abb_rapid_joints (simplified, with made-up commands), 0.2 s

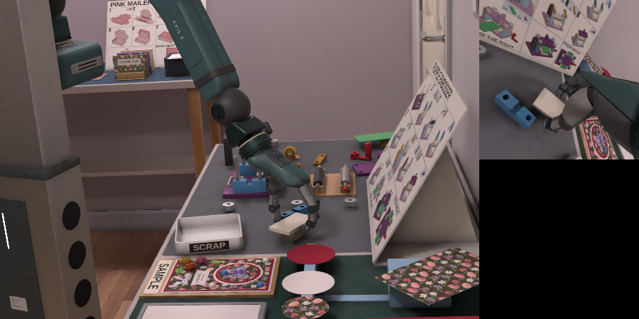R joints 104 67 83 -9 1, -84 -636 37, 1 -2 -100, -26 -97 2, 58, tips 15 10 125, 24 83 126, 6 83 125. Torso joints 755. Base. Camera -1350 -1182 591, 85 43 -30, 43 -90 -8
MoveAbsJ [104.1,67.4,83.2,-8.7,1.2], v10, fine, tool0;
g_MoveTo 58.3;
Set_thumb [15.3,10.1,124.7];
Set_index [23.7,83.3,125.6];
Set_middle [6.5,83.4,125.2];
Set_torso [754.7];
Set_base [0.0,0.0,0.0];

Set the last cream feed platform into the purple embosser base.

MoveAbsJ [104.1,67.7,83.0,-8.7,1.2], v20, fine, tool0;
g_MoveTo 58.7;
Set_thumb [14.8,10.1,124.7];
Set_index [23.7,83.5,125.6];
Set_middle [6.5,83.6,125.2];
